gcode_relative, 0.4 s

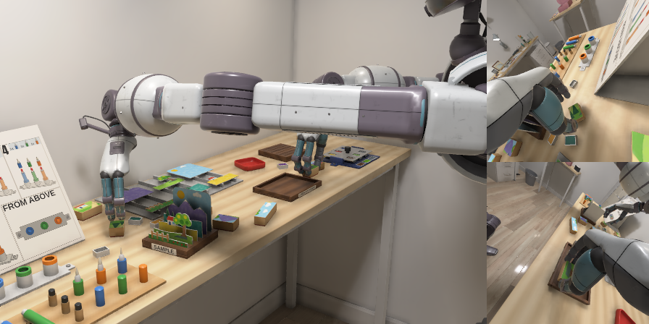R 542 -299 68, 0 0 -100, 26 97 0, 46, tips 21 24 153, 30 90 155, 6 91 154. L 899 197 71, 0 0 -100, 50 -87 0, 59, tips 21 -19 153, 30 -98 155, 6 -98 154. Base. Camera 150 1229 571, 36 -89 -30, -93 -37 0

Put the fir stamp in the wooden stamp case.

T1 G91 G1 X3.4 Y3.4 Z-6.0 A0.7 B-0.1 C-1.2 S31.3
T2 G91 G1 X1.5 Y3.9 Z-25.5 A0.0 B0.0 C0.0 S59.6
